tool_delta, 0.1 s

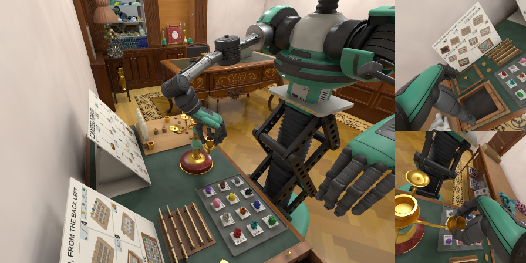R 44 383 552, 0 100 1, 100 -1 6, 25, tips 15 27 124, 24 67 125, 6 67 125, -10 40 61, -21 39 56. L 263 264 242, 0 100 -1, 91 0 40, 96, tips 15 12 123, 21 -106 124, 4 -106 125, -13 -107 122, -28 -104 102. Base. Camera 579, 0 53 85, 100 0 0

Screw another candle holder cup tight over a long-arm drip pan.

R501499500500500524483t501508498i499497499m500497499r500500502l500500501 L500500500 B500500500
